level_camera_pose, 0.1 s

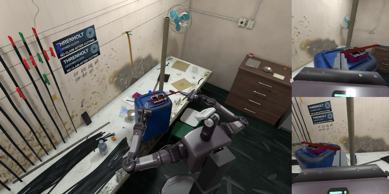R 352 1186 1300, -86 3 50, 51 4 86, 2. L 21 1180 1146, 17 5 98, 99 -2 -17, 2. Base. Camera 1706, 1 69 72, 100 -1 0
R588796575414503550551504586002 L505795536517505598599498483002 B500500500

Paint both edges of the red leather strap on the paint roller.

R582796572414504551551503586000 L498796533516504599599497484000
